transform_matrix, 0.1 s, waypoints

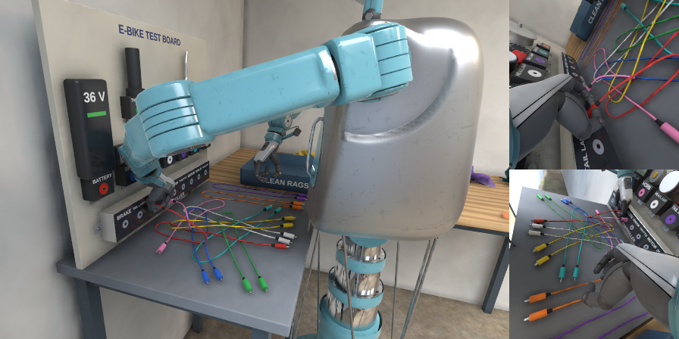R 302 -197 87, -30 7 -95, 67 73 -16, 12, tips 17 28 106, 18 66 108, 6 43 74. L 549 103 64, 26 0 -97, 0 100 0, 0, tips 19 -37 105, 19 -58 108, 6 -45 63. Base. Camera 92 738 429, 26 -92 -30, -96 -29 4
right matrix: -0.681 0.667 -0.304 0.302 0.681 0.729 0.072 -0.197 0.269 -0.158 -0.950 0.087; gripper: 0.012; thumb: 0.017 0.028 0.106; index: 0.018 0.066 0.108; middle: 0.006 0.043 0.074
left matrix: -0.966 -0.003 0.258 0.549 -0.002 1.000 0.004 0.103 -0.258 0.003 -0.966 0.064; gripper: 0.000; thumb: 0.019 -0.037 0.105; index: 0.019 -0.058 0.108; middle: 0.006 -0.045 0.063
base: 0.000 0.000 0.000

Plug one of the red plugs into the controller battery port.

right matrix: -0.681 0.666 -0.304 0.302 0.681 0.729 0.072 -0.196 0.270 -0.158 -0.950 0.086; thumb: 0.017 0.027 0.107; middle: 0.007 0.044 0.074
left matrix: -0.966 -0.008 0.259 0.546 -0.007 1.000 0.004 0.103 -0.260 0.002 -0.966 0.064; thumb: 0.020 -0.057 0.092; index: 0.023 -0.037 0.092
base: 0.001 0.000 0.000
